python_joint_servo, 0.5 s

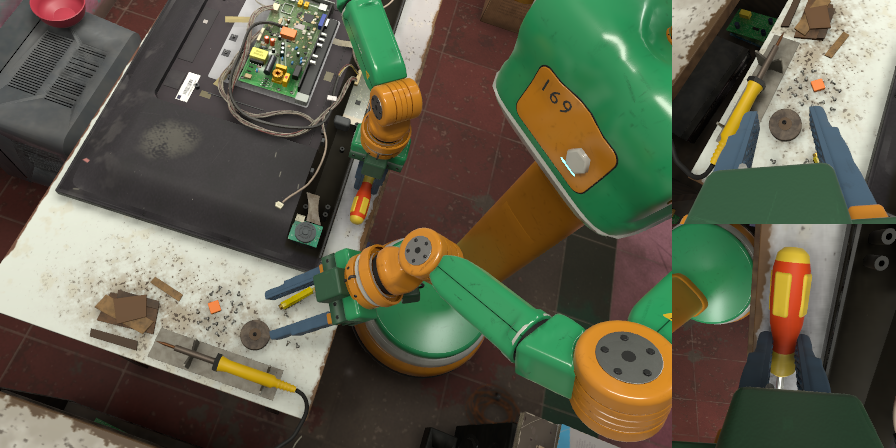R joints 64 51 -103 129 56 -76 38, 245 -146 19, -1 1 -100, 73 -69 -1, 17. L joints 94 17 -122 101 -146 53 -81, 479 8 116, 67 -21 -72, -30 -95 1, 41. Torso joints 803. Camera 546 141 771, -27 -30 -92, -88 45 11
right.servo_j([1.109, 0.884, -1.789, 2.250, 0.970, -1.329, 0.657])
right.gripper.move(0.017)
left.servo_j([1.641, 0.292, -2.125, 1.768, -2.550, 0.920, -1.418])
left.gripper.move(0.041)
torso.move(0.803)

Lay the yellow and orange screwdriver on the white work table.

right.servo_j([1.106, 0.882, -1.788, 2.241, 0.970, -1.325, 0.652])
right.gripper.move(0.000)
left.servo_j([1.641, 0.292, -2.125, 1.766, -2.548, 0.918, -1.419])
